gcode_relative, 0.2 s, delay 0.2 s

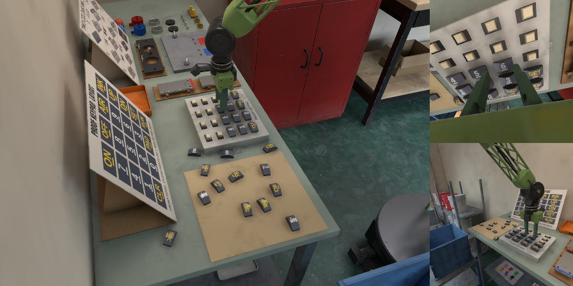R 940 -211 914, 0 0 -100, 15 -99 0, 46. Base. Camera 1039 676 1613, -6 -71 -70, -100 9 0

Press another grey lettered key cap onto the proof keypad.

G91 G1 X-27.8 Y33.3 Z-0.2 A0.0 B-0.1 C-15.6 S45.8
